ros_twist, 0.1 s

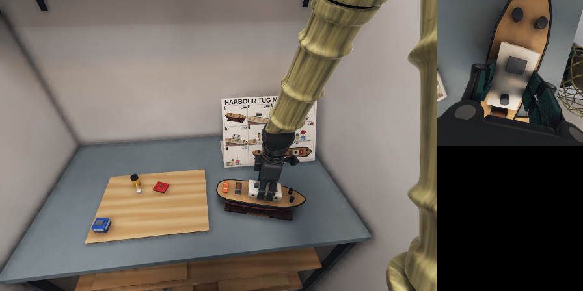R 544 -217 101, -1 0 -100, -96 28 1, 55. Camera 134 -10 660, 76 -8 -65, -11 -99 0

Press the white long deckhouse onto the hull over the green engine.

twist: {linear: {x: 0.000, y: -0.001, z: -0.036}, angular: {x: 0.00, y: 0.00, z: 0.00}}
gripper: {position: 0.045}
